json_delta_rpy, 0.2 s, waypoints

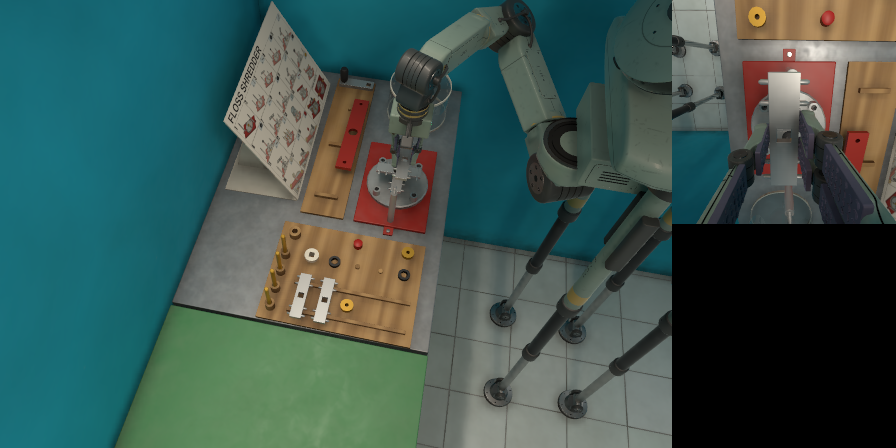R 558 1 1006, 0 1 -100, 100 1 0, 26. Base. Camera 534 832 2009, 11 -52 -84, -98 -21 0

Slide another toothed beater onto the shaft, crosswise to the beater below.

{"arm": {"position": {"x": 10.2, "y": -62.3, "z": -3.9}, "rotation": {"roll": -0.2, "pitch": 0.4, "yaw": -0.8}, "grip": 0.14}, "base": {"forward": 0.0, "left": 0.6, "turn_left": 0.0}}
